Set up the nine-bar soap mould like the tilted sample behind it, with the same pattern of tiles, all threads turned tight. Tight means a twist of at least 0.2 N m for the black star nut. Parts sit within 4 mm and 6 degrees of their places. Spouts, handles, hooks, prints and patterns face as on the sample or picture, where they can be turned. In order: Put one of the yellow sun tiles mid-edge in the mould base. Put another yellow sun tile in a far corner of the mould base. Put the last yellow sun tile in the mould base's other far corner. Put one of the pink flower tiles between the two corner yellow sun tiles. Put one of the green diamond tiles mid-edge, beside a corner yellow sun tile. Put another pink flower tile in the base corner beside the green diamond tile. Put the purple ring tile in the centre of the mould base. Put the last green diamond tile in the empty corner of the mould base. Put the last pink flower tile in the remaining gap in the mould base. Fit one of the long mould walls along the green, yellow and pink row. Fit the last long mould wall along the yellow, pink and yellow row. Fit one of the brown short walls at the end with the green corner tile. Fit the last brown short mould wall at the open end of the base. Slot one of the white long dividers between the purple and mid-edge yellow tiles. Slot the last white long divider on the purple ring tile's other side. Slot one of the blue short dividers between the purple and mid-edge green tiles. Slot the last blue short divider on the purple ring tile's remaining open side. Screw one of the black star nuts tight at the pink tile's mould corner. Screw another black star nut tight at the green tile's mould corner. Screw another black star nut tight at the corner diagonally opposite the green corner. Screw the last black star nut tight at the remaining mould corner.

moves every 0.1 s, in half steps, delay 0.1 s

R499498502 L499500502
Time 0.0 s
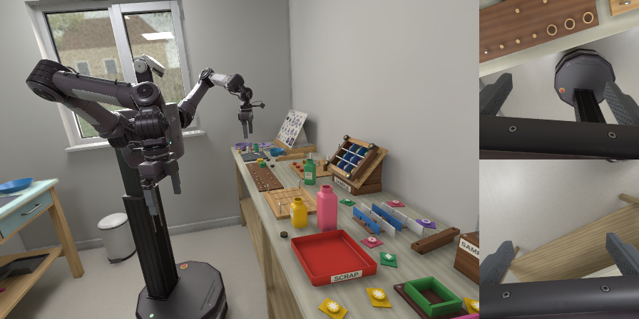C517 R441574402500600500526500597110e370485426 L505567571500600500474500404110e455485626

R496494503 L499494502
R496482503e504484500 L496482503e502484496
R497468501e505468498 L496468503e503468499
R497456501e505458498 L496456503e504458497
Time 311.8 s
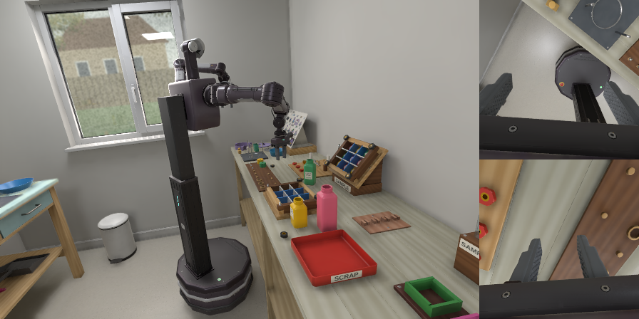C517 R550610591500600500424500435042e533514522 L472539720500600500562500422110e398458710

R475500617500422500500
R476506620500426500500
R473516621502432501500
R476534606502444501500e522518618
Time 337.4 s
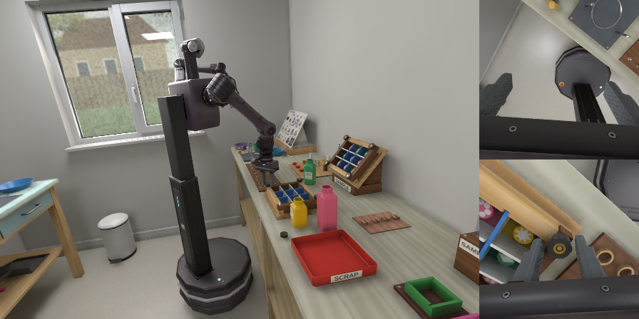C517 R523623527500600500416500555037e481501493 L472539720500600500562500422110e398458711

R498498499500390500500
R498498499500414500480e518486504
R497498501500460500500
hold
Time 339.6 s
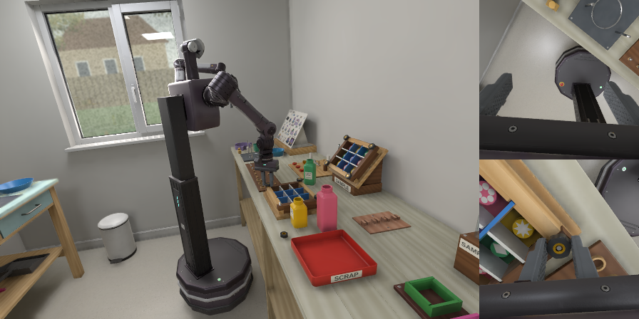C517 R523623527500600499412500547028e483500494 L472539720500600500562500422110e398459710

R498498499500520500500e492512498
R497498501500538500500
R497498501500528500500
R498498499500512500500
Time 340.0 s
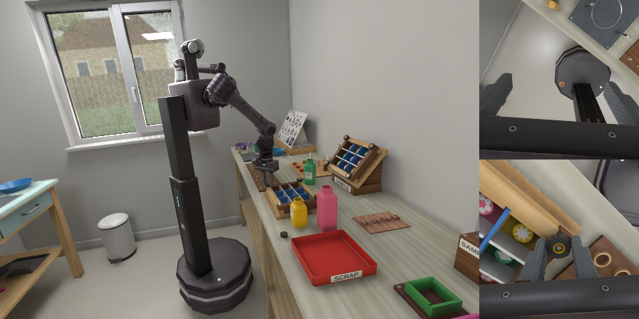C517 R523623527500600499420500561028e481501493 L472539720500600500562500422110e398459710

hold
hold
R498498499500526500500
R498498499500542500500
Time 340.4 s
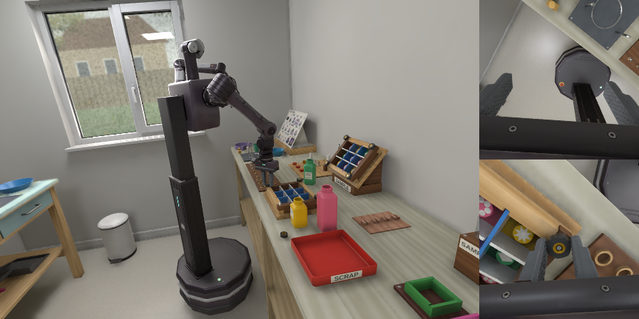C517 R523623527499600499422500563028e481502493 L472539720500600500562500422110e398459710

R498498499500534500500
hold
hold
R497498501501506498513
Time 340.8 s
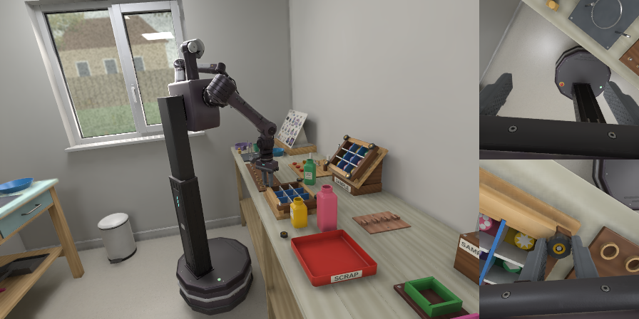C517 R523623527499600499434500575028e481502493 L472539720500600500562500422110e398459710

hold
R497498501500506500500
hold
hold
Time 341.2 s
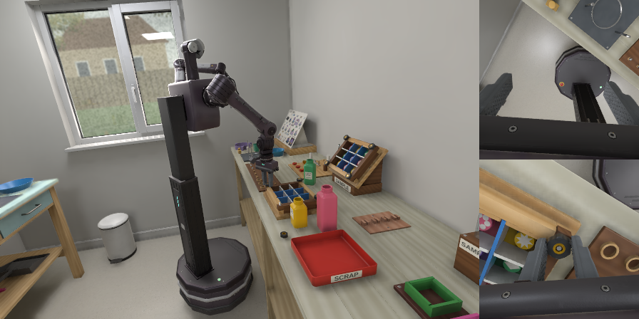C517 R523623527499600500434500575031e481502493 L472539720500600500562500422110e398459710

hold
hold
R498500499
hold
hold
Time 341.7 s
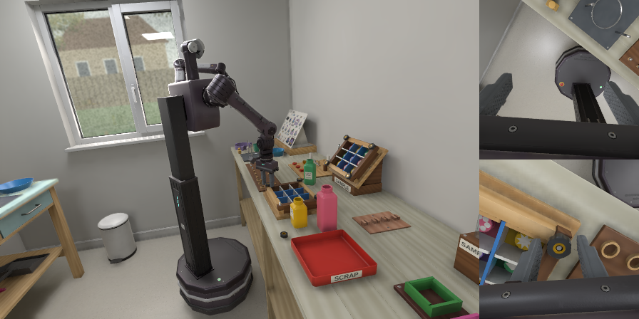C517 R523623527499600500436500576041e481502493 L472539720500600500562500422110e398459710

hold
R497478501
R495458497
R481452484500490500500e451480500
R466458470500476500500
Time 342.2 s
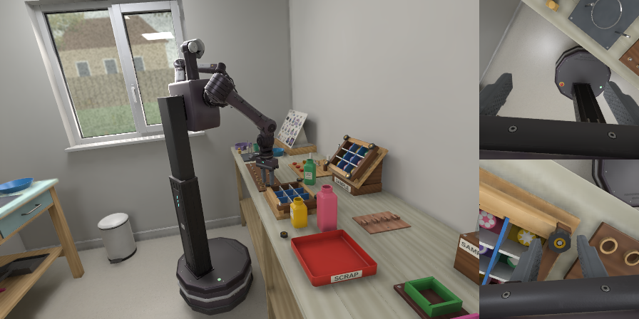C517 R523619527499600500436500577041e478500493 L472539720500600500562500422110e398459710

R449468450500458500500e445442513
R436480430500440500500e470408525
R439488425501428498500e503392535
R449492428500424500500e543398539
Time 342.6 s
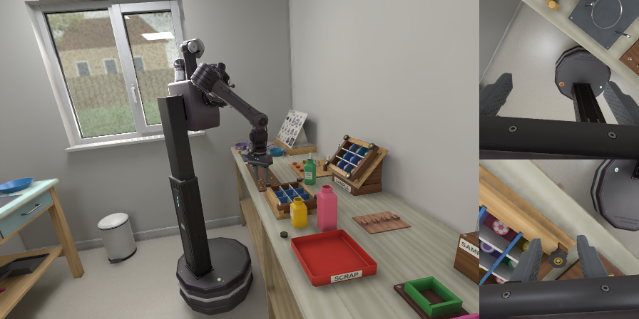C517 R513612516499600500416500554041e467488496 L472539720500600500562500422110e398459710

R460494433500424500500e572418540
R467496437500426500500e588438539
R470498438500424500500e574464530
R477498439501424498500e547486517
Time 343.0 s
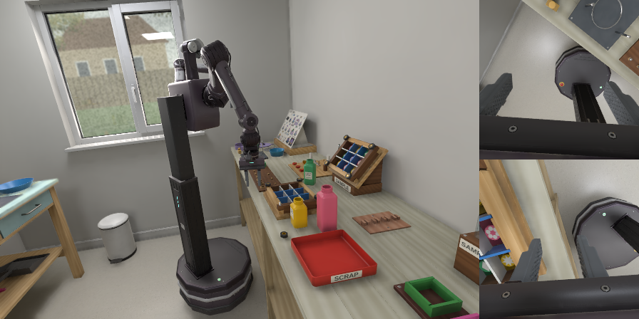C517 R504611501499600499400499500041e481469505 L472540720500600500562500422110e398459710

R482498442501426498500e530498506
R486498444500426500500e528504503
R492500445500424500500e528508503
R498498445500424500500e528508503
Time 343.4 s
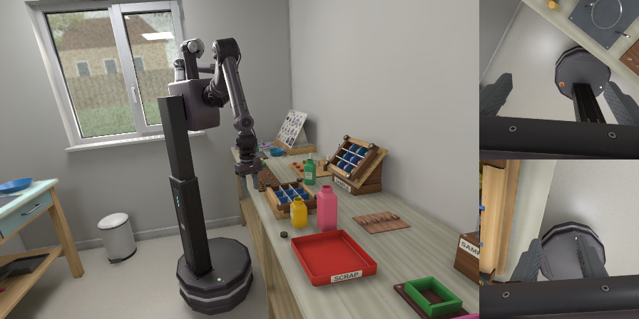C517 R500611489500600500416500445041e489468507 L472539719500600500562500422110e398459710

R502498447500424500500
R506498447500424500500
R512500445500426500500
R514500445498426499500
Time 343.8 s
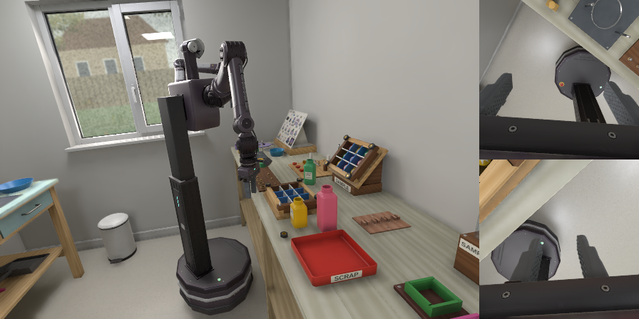C517 R501611477500600500460500408041e496471507 L472539720500600500562500422110e398459710

R519498445500424500500
R526498444500424500500
R534502441501426498500
R539506439500426500500
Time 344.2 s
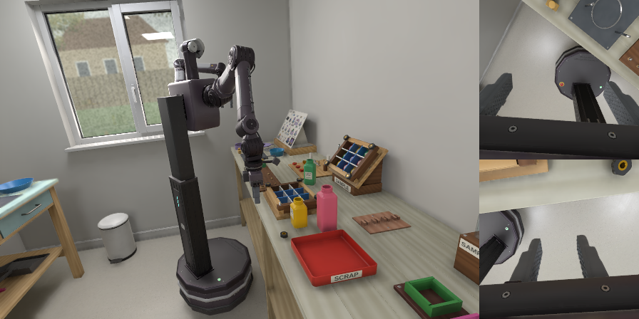C517 R506611464500600500516500401041e504477507 L472539720500600500562500422110e398459710

R550510436500426500500
R558516433500428500500
R557526439499440497500e514572485
R552536445499452497500e506582483
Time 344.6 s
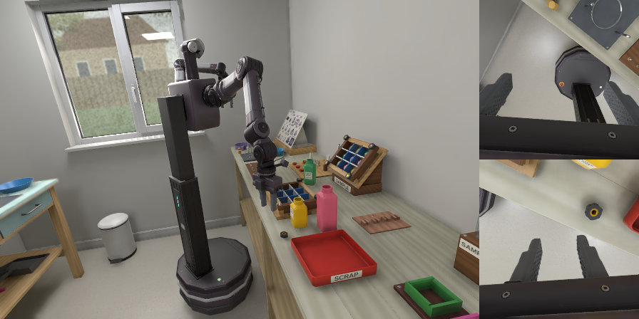C517 R517613450499600500566501425041e511489506 L472539720500600500562500422110e398459710

R546530458496466498500e491558482
R528520476496484498500e466520479
R504514491e449504472
R498514499498500499500e445510472
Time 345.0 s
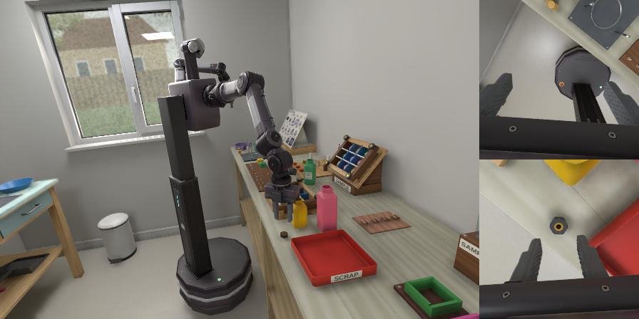C517 R527620441500600499584499445041e508500501 L472539719500600500562500422110e398459710

R496514504502498501500e456518480
Re480516490
R496502503
hold
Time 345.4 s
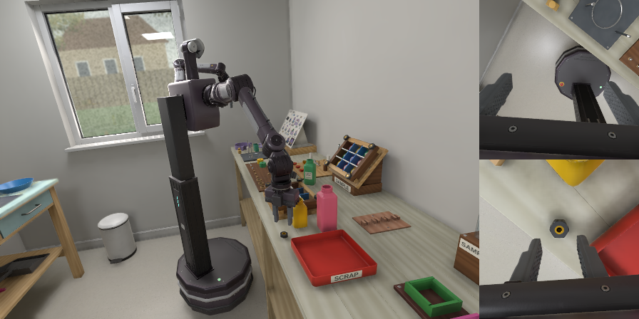C517 R527623441500600500584500446041e499503497 L472539720500600500562500422110e398459710

hold
R502508496498500499500e478522491
R500518496e457554483
R497526501e462568488
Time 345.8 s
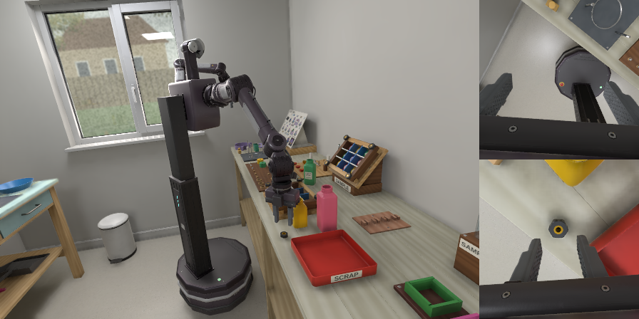C517 R528624441500600499584499446041e497504496 L472540720500600500562500422110e398459710

R494528504e474576494
R495530506e486570502
R495524511e495546502
hold
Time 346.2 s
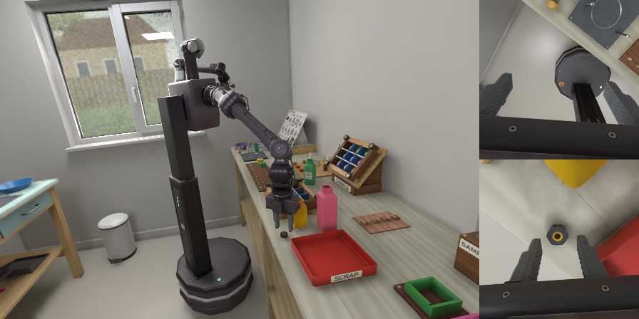C517 R527630441501600499584499446041e490520495 L472539719500600500562500422110e398459711

hold
hold
hold
hold
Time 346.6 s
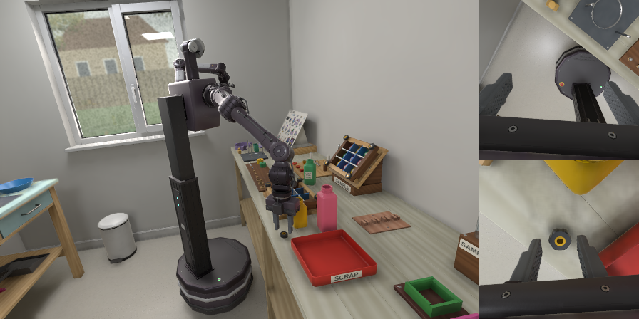C517 R527631442500600499584499446041e489522495 L472540720500600500562500422110e398459710

R498484499
R497466501
R497450501e490450493
R497442501e494440495
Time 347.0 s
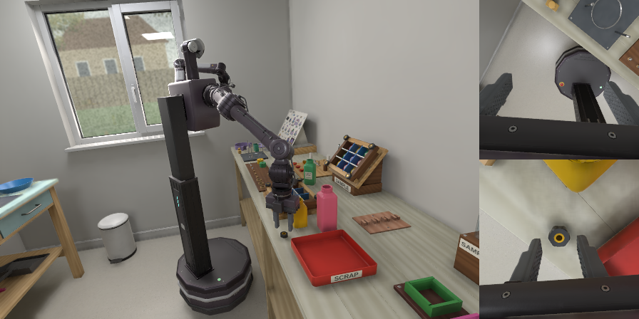C517 R527628442500600499584499446041e488519494 L472539719500600500562500422110e398459710

R496452503e496452500
R499468502
R499484502
R498494499
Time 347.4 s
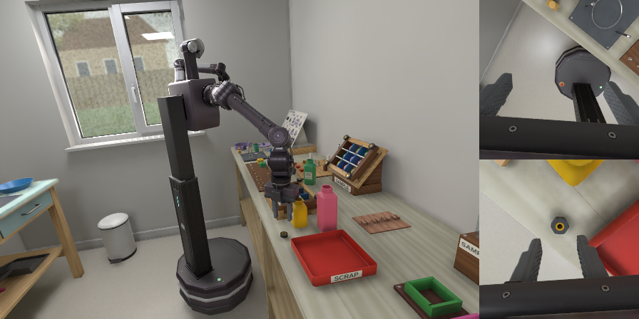C517 R527618442500600499584499446041e486509494 L472540720500600500562500422110e398459711

R496498498
hold
R496498503500502500500
R496496503503512499500
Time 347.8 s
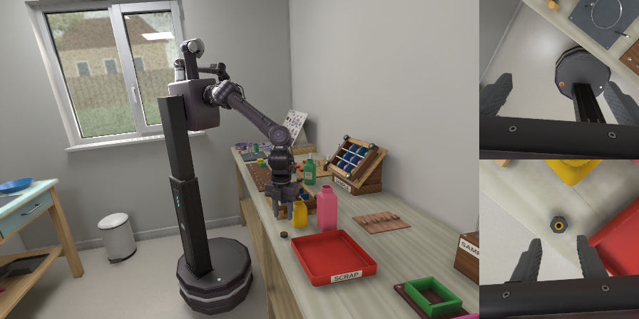C517 R527618442500600499584499446041e486508493 L472539719500600500562500422110e398459710

R497496501506524496500e504502500
R497498501508540493500
R497498501510554489500
R498498499511562487500
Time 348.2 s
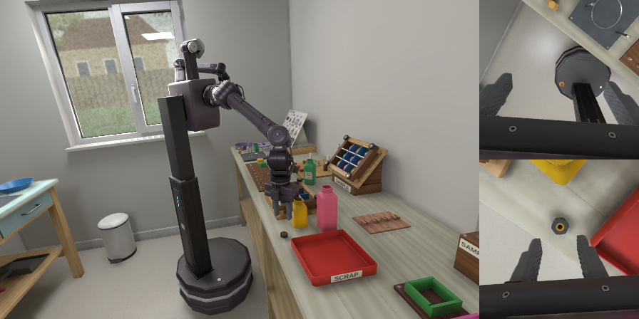C517 R527618442503600503573500432041e486509493 L472540720500600500562500422110e398459710

R498500499510566485500
R498506499507560486500e453534499
R496512498504550487500
R498520499503534490500
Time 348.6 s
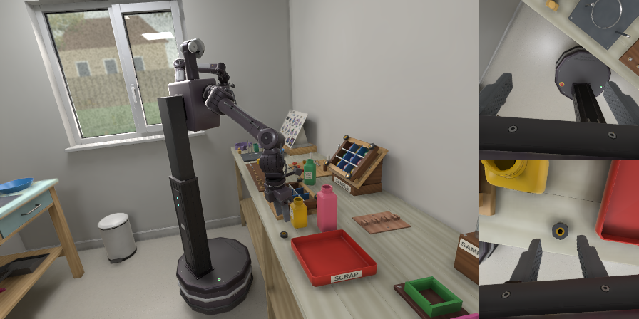C517 R527618441515599505533500406041e477514493 L472539720500600500562500422110e398459710

R500524500501520494500
R500516500501508498500
hold
hold
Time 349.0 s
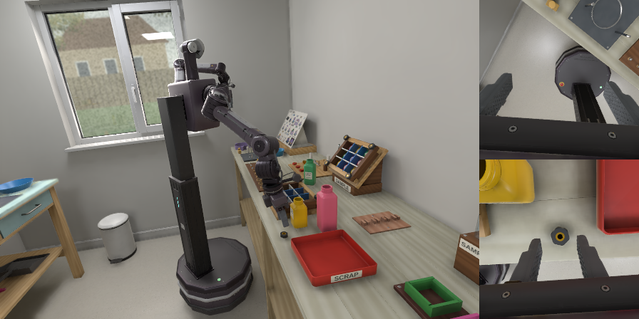C517 R527623441521598504516500401041e473519493 L472539720500600500562500422110e398459710

hold
hold
hold
R497514501
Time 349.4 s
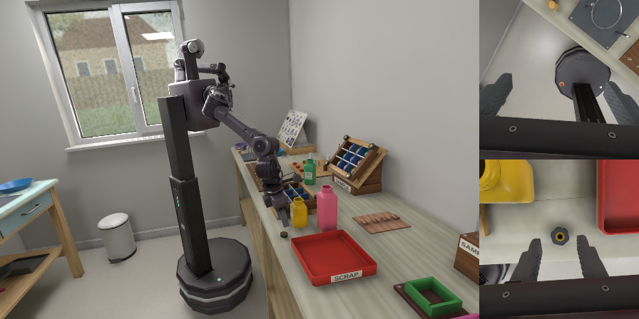C517 R527623441521598504516501401041e473519493 L472539720500600500562500422110e398459710

R497534501
R498546499
R498552499
R497544501
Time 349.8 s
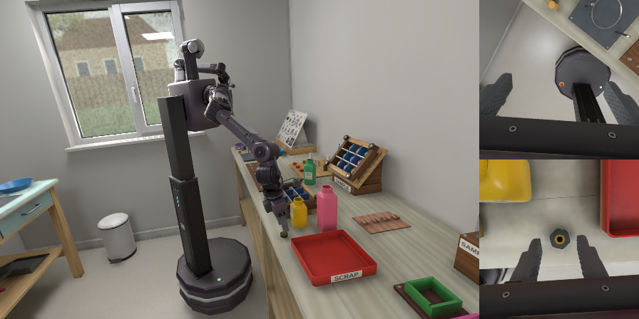C517 R527629441521598504516501401041e476523494 L472539720500600500562500422110e398459710

R497528501
R496512500
hold
hold
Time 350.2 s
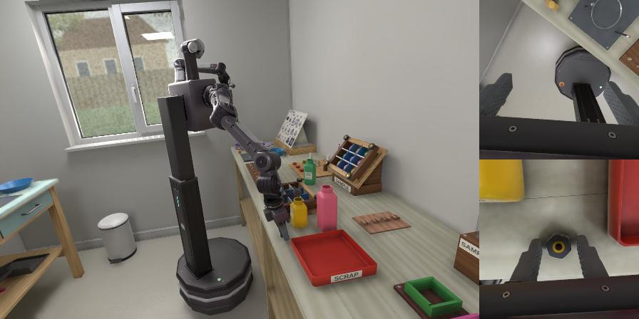C517 R527636441521598504516501401041e480528495 L472539720500600500562500422110e398459710

hold
R497498501498500499476
hold
R497498501500500500500
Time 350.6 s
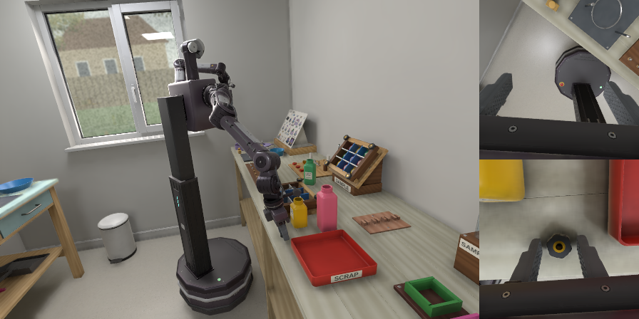C517 R527636441521598503516500401041e479528495 L472539720500600500562500422110e398459710

hold
hold
hold
hold
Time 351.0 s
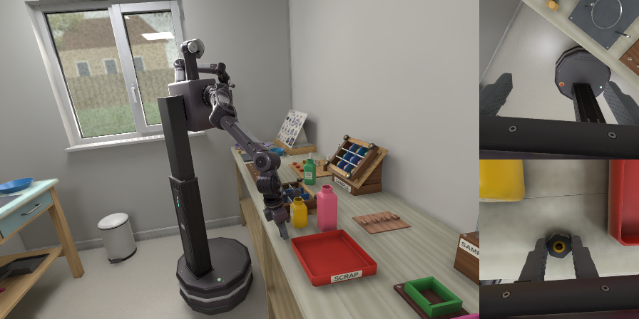C517 R527636441521598503516500401028e479528495 L472539720500600500562500422110e398459710

hold
R497478501
R497452501
R500422504e466452492
R508398511500498500500e463440493
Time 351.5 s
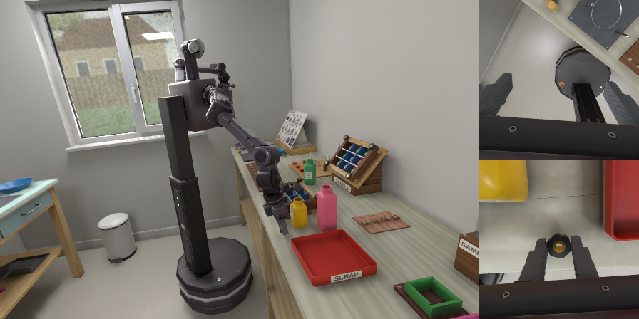C517 R527630441521598503516500401028e477524494 L472539719500600500562500422110e398459710

R521386524500494500500e470432494
R534390539502490501500e481438497
R542414563503482499500
R540442589501474498500
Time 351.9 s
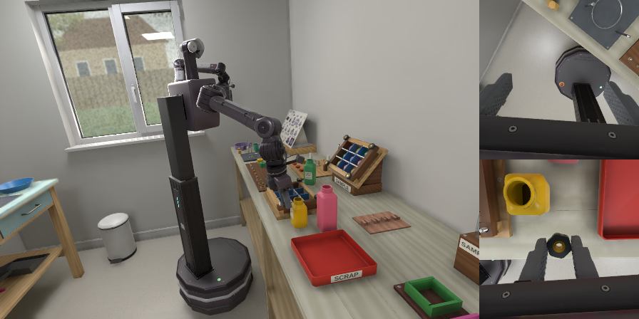C517 R533606448520598504522499402028e469511493 L472540720500600500562500422110e398459711

R514478606500470500500
R483512610502468501500e454500506
R465544592503476499500e457502505
R460564567503484499500e480490504
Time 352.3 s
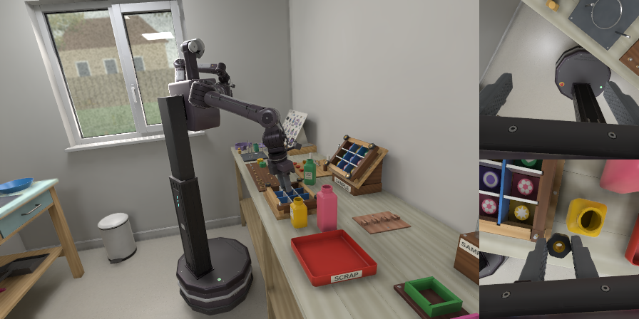C517 R535604470519598508543500410028e461506494 L472539720500600500562500422110e398459710

R471560537e504486500
R488544514e517490497
R496524503e513492497
Re503498499
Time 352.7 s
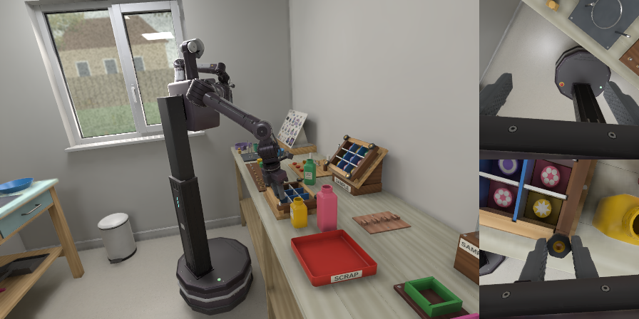C517 R530616477518598510547501412028e461504494 L472539720500600500562500422110e398459710

hold
hold
hold
hold
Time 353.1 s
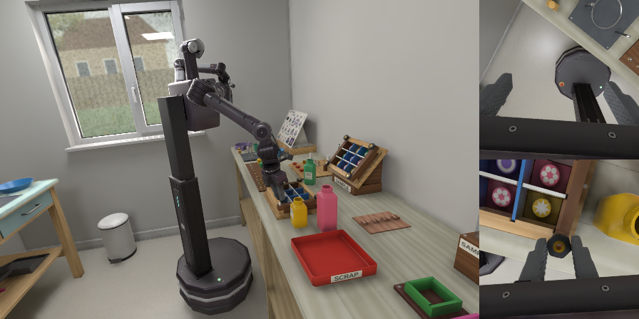C517 R530616477518598510547500412028e461504494 L472539720500600500562500422110e398459710

hold
R497502501e503492499
R496506500498500499500e509488500
R497508501e512490499
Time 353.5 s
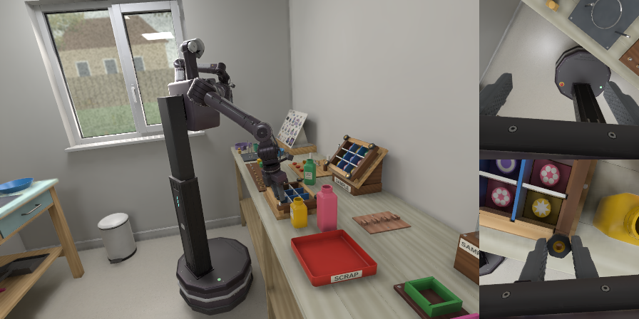C517 R530617477518598510547500412028e462503494 L472539720500600500562500422110e398459710

R497506501e512496499
R498506499
R498508499
R497508501
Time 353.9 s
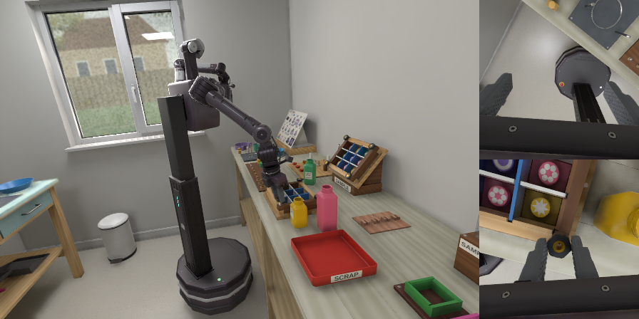C517 R530619477519598509547500412028e464502494 L472539720500600500562500422110e398459710

R497508501
R497508501
R497508501
R497508501
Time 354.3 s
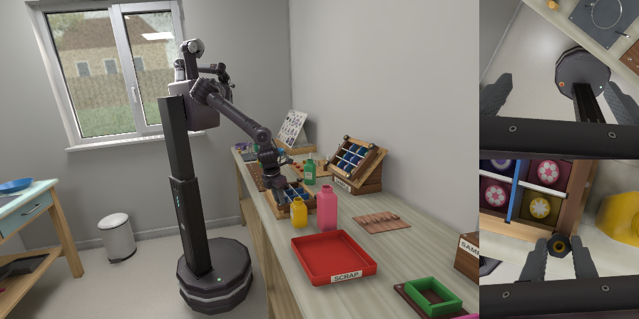C517 R530621477519598509547500412028e464503493 L472539720500600500562500422110e398459710

R497506501
hold
hold
R496500500500500500510
R496500500500500500509
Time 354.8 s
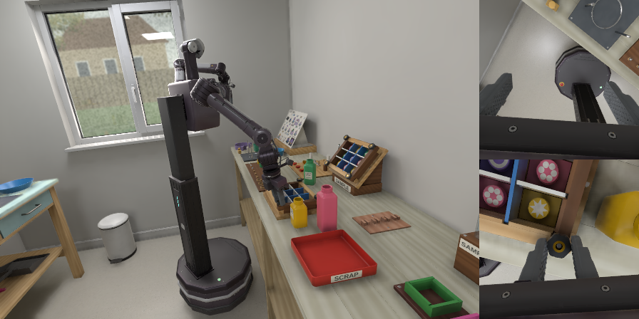C517 R530622477519598510547500412028e465504493 L472539720500600500562500422110e398459710

hold
hold
R497500501
hold
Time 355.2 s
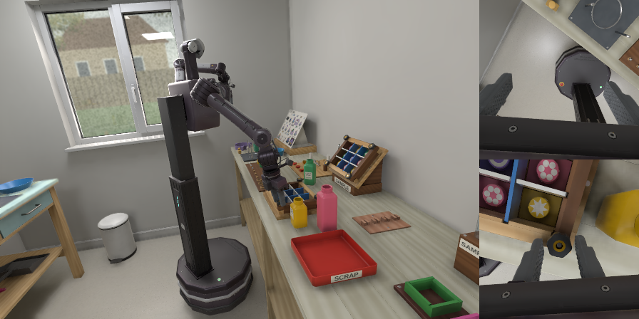C517 R530622477518598509547500412037e465504493 L472539720500600500562500422110e398459710

R499498502496478504500
R500494500488440514500e564472498
R498496499481416520500
R498500499479408519500e577468507
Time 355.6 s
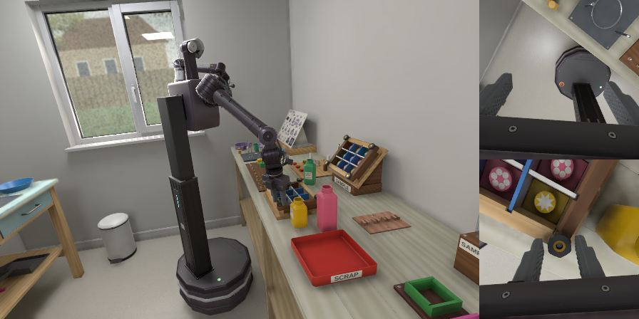C517 R530622477509599508571499429037e471501493 L472539720500600500562500422110e398459710

R497502501483428512480
R496500500494466504500
hold
hold
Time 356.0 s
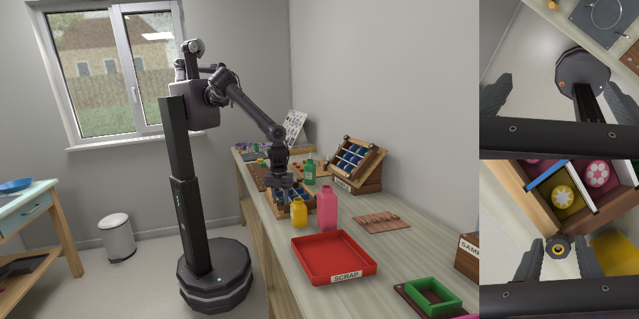C517 R530622477500600500593500464037e482496494 L472540720500600500562500422110e398459710

hold
hold
hold
hold
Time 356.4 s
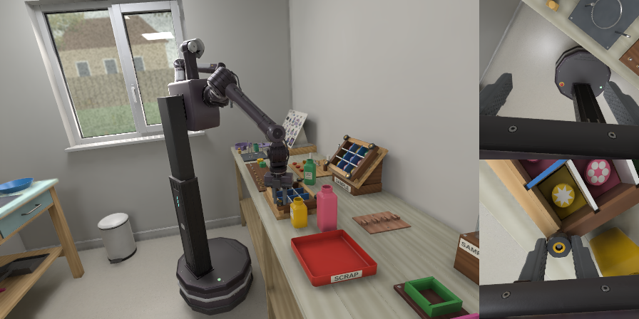C517 R530622477500600501593500464028e482496494 L472539720500600500562500422110e398459710

hold
R499498502498548499500
R499500502498596499500e472528493
R499500502500612500500
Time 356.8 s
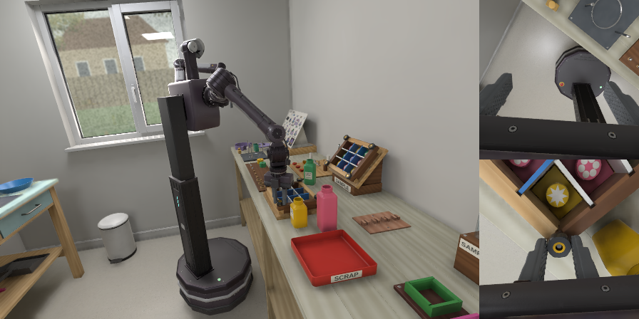C517 R530622477500600500582500442028e481497494 L472539720500600500562500422110e398459710

R497500501500614500500e470540494
R497500501500614500500
R500500500500612500500e475538496
R500500500500612500500
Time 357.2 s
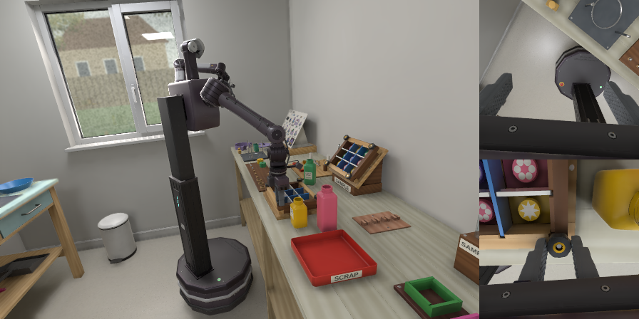C517 R530622477500600500510500400028e474504493 L472539720500600500562500422110e398459710

R500500500500614500500e478544500
R498500499500614500500
R498500499500614500500e480542504
R498500499500614500500
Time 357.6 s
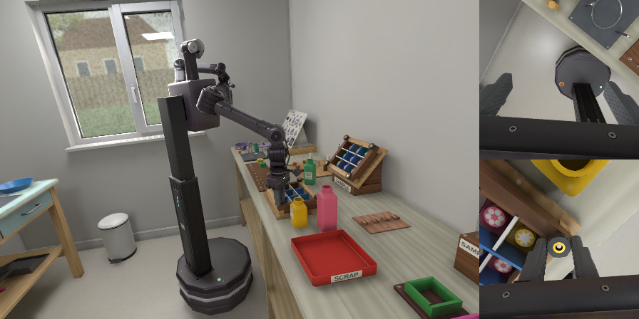C517 R530622477500600500431500428028e469513493 L472539720500600500562500422110e398459710

R498500499500614500500
R498500499500612500500e496520503
R498500499500612500500e500504500
R497500501500614500500e505496498
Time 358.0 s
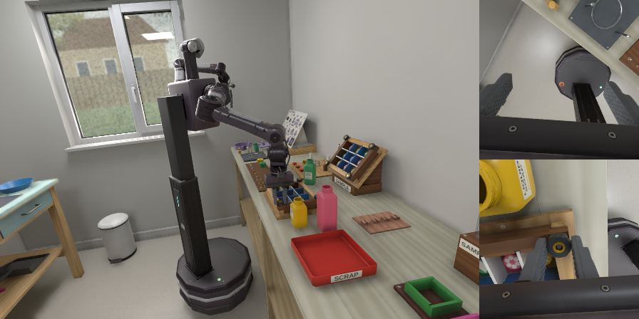C517 R530622477500600500400500505028e466520494 L472539720500600500562500422110e398458711

R497500501500614500500e503498499
R497500501500614500500e504504500
R497500501500614500500e503498499
R497500501500614500500e503498499
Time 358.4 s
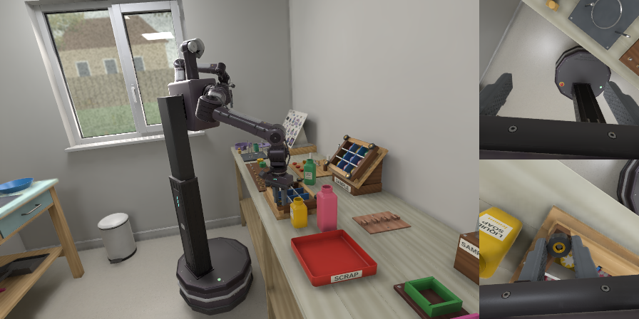C517 R530622477500600500439500579028e466520493 L472539720500600500562500422110e398459710

R497500501500612500500e500504500
R497500501500612500500e502504501
R497500501500614500500e504500500
R497500501500614500500e500500500
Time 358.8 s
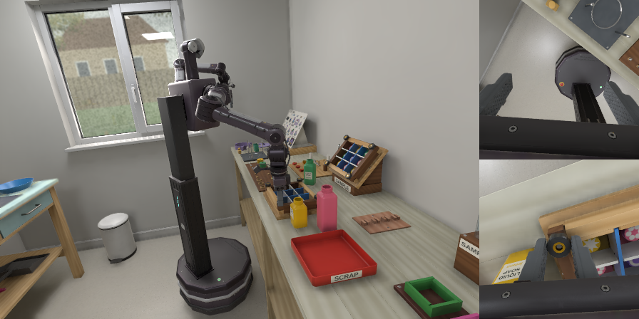C517 R530622477500600500520500598028e466520493 L472539720500600500562500422110e398459710

R497500501500614500500e500502500
R497500501500614500500e500504500
R497500501500604500510e497502501
R497500501500566500509
